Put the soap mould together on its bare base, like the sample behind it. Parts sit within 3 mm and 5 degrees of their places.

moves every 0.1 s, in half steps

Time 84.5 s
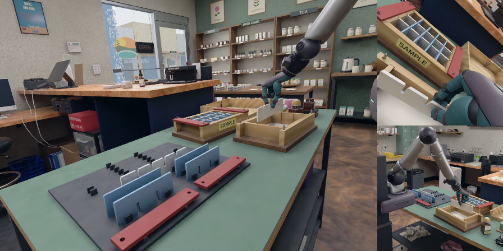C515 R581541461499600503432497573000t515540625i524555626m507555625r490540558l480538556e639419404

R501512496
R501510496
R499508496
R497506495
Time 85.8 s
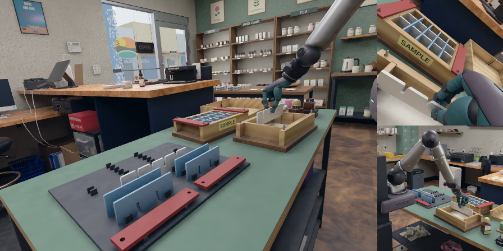C515 R581546461496600501433496574000t515540625i524555626m507555625r490540558l480538556e642423409

R500524498
R502548498
R502562498
R502558500
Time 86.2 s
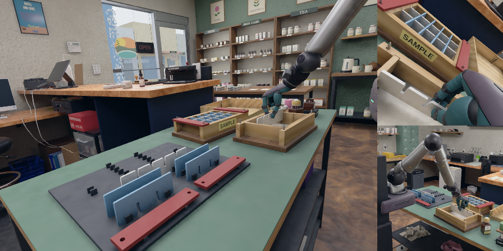C515 R581553461496600501433496574000t515540625i524555626m507555625r490540558l480538556e642427412

R502540498
hold
hold
hold
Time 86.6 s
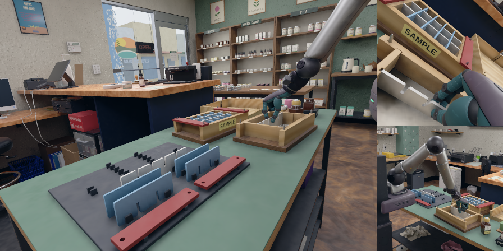C515 R581557461496600501433496574000t515540625i524555626m507555625r490540558l480538556e642431416

hold
Rt501511497i499495499m500495498l500499501
Rt500504499i500498499m500498499l500500501
Rt500499500i500501500m500501500l500501500
Rt500497500i500505501m500503500l500501500
Rt500495500i500506501m500505500
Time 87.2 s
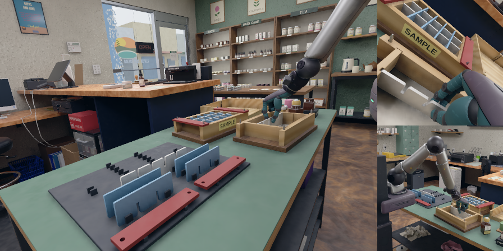C515 R581557461496600501433496574006t515537625i525558627m507557625r490541558l479538556e642431416

Rt500493499i499507499m500508500r500500503l500500502
Rt500495499i499503498m499504500r500500504
Rt500498500m499501500r500499504l500500503
Rr500499503
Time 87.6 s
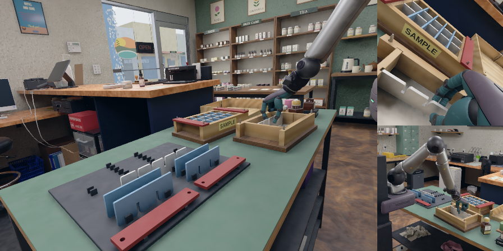C515 R581557461496600501433496574015t515532624i524562625m506562625r491540562l479538559e642431416

Ri500499500m500499500
Rr500500502l500501501
hold
Rr500500502
hold
Rr499501501
R500484498
